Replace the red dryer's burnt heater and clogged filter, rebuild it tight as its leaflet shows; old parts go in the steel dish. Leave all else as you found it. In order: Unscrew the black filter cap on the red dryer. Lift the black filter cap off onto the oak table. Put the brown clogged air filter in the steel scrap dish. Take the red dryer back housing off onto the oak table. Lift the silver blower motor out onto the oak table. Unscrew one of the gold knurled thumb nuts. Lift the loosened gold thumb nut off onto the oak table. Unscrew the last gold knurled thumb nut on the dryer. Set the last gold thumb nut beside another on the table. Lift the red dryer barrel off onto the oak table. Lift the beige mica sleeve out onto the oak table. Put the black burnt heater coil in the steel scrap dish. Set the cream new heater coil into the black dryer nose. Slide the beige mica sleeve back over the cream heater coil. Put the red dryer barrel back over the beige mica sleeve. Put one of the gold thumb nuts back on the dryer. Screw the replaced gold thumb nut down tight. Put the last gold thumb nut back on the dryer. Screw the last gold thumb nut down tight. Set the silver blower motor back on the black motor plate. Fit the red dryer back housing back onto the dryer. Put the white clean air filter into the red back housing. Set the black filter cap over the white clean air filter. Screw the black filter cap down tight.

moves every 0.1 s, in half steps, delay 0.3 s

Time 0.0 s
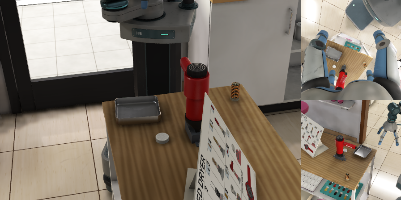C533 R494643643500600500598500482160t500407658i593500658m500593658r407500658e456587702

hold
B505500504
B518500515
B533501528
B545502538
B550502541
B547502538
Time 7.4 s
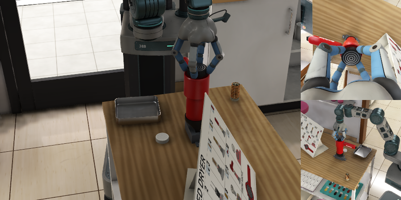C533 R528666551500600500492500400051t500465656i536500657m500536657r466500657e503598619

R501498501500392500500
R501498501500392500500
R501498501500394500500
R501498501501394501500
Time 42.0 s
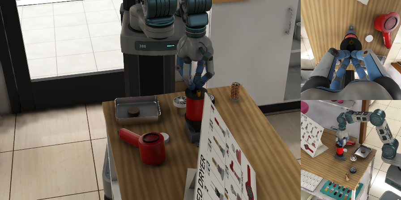C533 R527682557500600500410500543010t500485657i513500658m500514658r485500658e510596624

R499498501500386500500i474500482m500474482e476502495
R499498501501388499500
R497498500501388499500
R497498500500388500500
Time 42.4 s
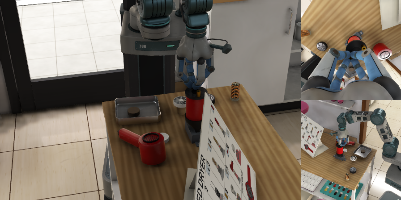C533 R527682557500600500407499462006t500487656i512500657m500512657r487500656e507596623

R497498500500388500500
R497498500500388500500
R497498500500388500500
R496498498500388500500
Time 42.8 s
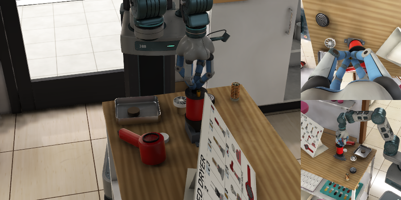C533 R527682557500600500475500403006t500487656i512500657m500512657r487500656e503596622

R496498498500388500500
R496498498500388500500
R496498498500388500500
R496498498500388500500
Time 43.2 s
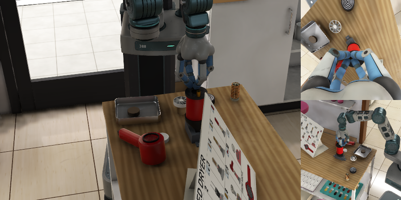C533 R527682557500600500555500417006t500487656i512500657m500512657r487500656e500597621

R497498497500388500500
R497498497500388500500
R497498497499388501500
R499498499497386500500
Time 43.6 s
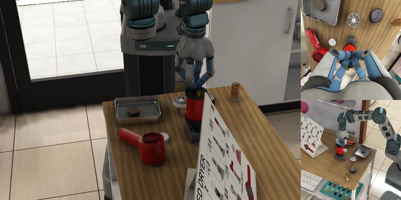C533 R527682557500600500597500474006t500488656i512500657m500512657r487500656e499598621

R499498499499386499500t500513493i479499487m500479487r520499488
R499498499500388500500t500505497i493500496m500493496r507500496
R500498497500396500500t500499500i501500500m500501500r499500500
R500498497500434500500t500497500i503500500m500503500r497500500
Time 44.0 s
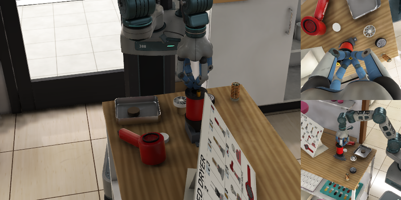C533 R527682557500600500578500563006t500487656i512500657m500513657r487500656e497599620

R500498500500474500500t500495500i505500500m500504500r496500500
R500500500t500494501i507500500m500506500r494500500
Rr496500500
R500500500500510500500m500503500
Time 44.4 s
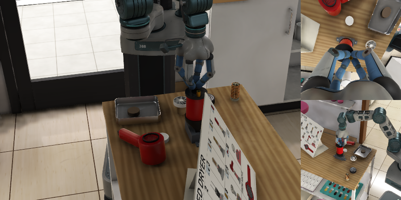C533 R527682557500600500538500592012t500485657i514500657m500516657r484500657e496600620

R500500500500548500500t500499500
R500500500500588500500t500499500
R500500500500608500500r500500501
R500500500500612500500
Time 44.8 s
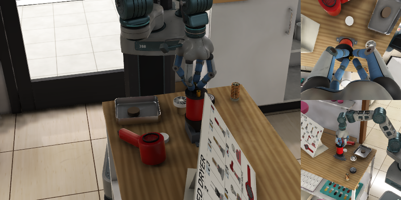C533 R527682557500600500550500586022t500480657i521500657m500521657r479500657e496599620

R500500500500612500500
R500500500500612500500
R500500500500612500500
R501500501500614500500
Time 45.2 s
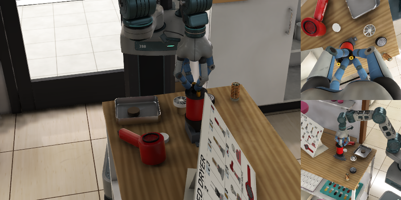C533 R527682556500600500594500533023t500479657i521500657m500521657r479500658e498599620

R500498500500614500500e506498500
R500498500500612500500
R499500501500612500500
R500500500500612500500
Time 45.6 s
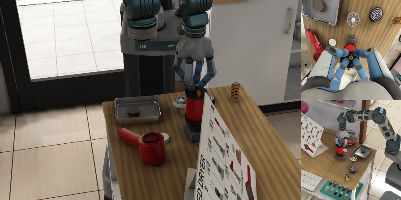C533 R527682557500600499582500443023t500479657i521500657m500521657r479500658e500597621

R500500500501612499500
R500500500501612499500
R500500500500614500500
R500500500500614500500
